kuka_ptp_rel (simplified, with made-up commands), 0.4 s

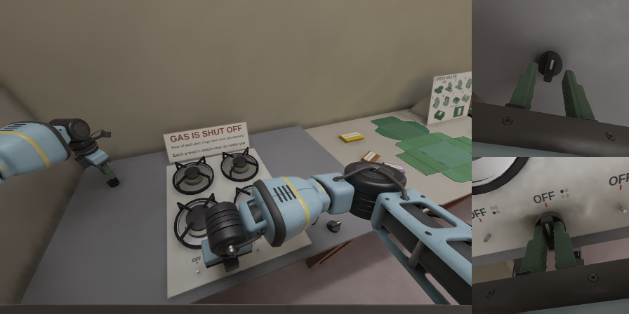R joints 94 10 -98 117 -110 88 -89, 297 20 42, 1 0 -100, 30 -95 1, 11. L joints 102 49 -92 49 92 -78 -28, 589 512 63, 1 -1 -100, -46 -89 0, 31. Torso joints 453. Base. Head 0 44. Camera 168 0 553, 73 0 -69, 0 -100 0

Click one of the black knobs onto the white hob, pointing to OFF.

R: PTP_REL {A1 -1.59, A2 -0.16, A3 -1.85, A4 -1.94, A5 -2.19, A6 -1.69, A7 -0.99}
R: GRIP(0.2)
L: PTP_REL {A1 -0.06, A2 -0.46, A3 0.05, A4 -0.98, A5 0.14, A6 -0.05, A7 -0.54}
